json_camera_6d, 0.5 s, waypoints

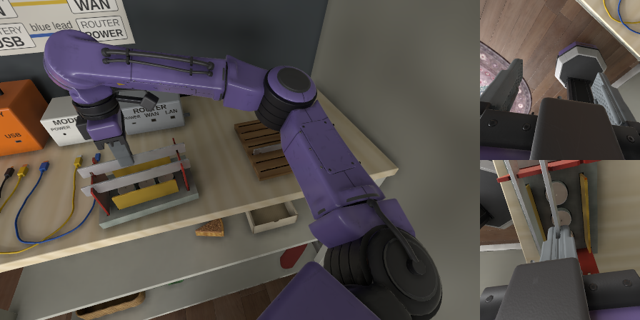R -250 -4 503, 0 70 72, -38 -67 64, 4. L -529 109 203, 0 70 72, 74 -48 47, 94. Base. Head -42 46. Camera 486, 0 -70 -72
{"right": {"position": [-0.250, -0.004, 0.503], "rotation": [-0.926, 0.271, -0.264, -0.378, -0.665, 0.644], "gripper": 0.004}, "left": {"position": [-0.529, 0.109, 0.203], "rotation": [-0.669, -0.534, 0.516, 0.743, -0.481, 0.465], "gripper": 0.094}, "base": [0.000, 0.000, 0.000], "head": [-0.733, 0.802]}

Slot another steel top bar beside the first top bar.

{"right": {"position": [-0.249, 0.006, 0.512], "rotation": [-0.926, 0.272, -0.262, -0.378, -0.666, 0.643], "gripper": 0.000}, "left": {"position": [-0.529, 0.109, 0.203], "rotation": [-0.669, -0.535, 0.516, 0.743, -0.481, 0.466], "gripper": 0.094}, "base": [0.000, 0.000, 0.000], "head": [-0.732, 0.802]}
